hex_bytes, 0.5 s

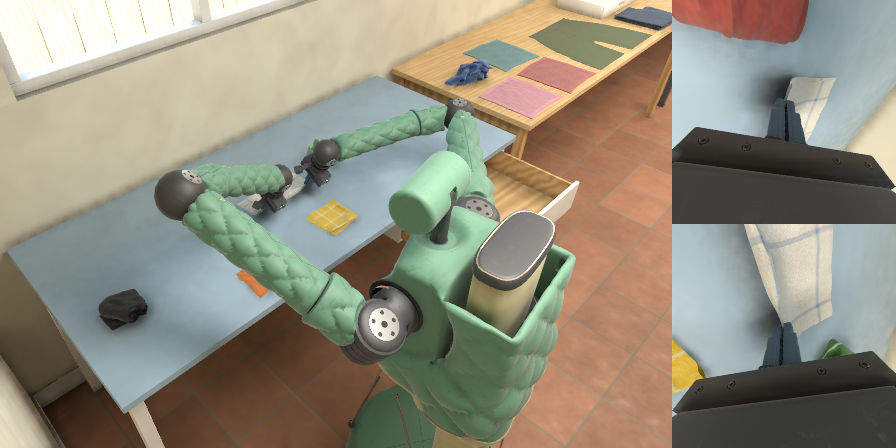R -112 1195 1593, -34 87 36, -60 -50 63, 2. L -257 1196 1454, -33 87 36, -60 -49 63, 2. Base. Camera 2031, -1 66 75, 100 1 0

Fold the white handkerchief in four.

7FD6BD81774D805803FFF7F96B381B7297FD803FFF800800800
